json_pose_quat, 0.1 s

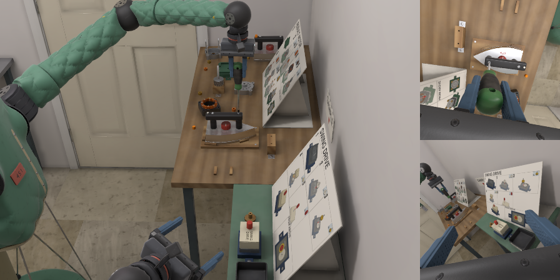R 709 -487 317, 61 76 -22, 71 -65 -27, 110. L 855 294 283, -2 -5 -100, -98 20 0, 31. Base. Camera 757 -1247 1151, -1 80 -60, 100 -3 -5
{"right": {"position": [0.709, -0.487, 0.317], "rotation": [0.347, -0.745, -0.237, -0.518], "gripper": 0.110}, "left": {"position": [0.855, 0.294, 0.283], "rotation": [0.023, 0.634, -0.773, 0.016], "gripper": 0.031}, "base": [0.000, 0.000, 0.000]}

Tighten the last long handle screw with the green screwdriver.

{"right": {"rotation": [0.346, -0.745, -0.238, -0.518]}, "left": {"position": [0.855, 0.296, 0.278], "rotation": [0.023, 0.459, -0.888, 0.012], "gripper": 0.022}}
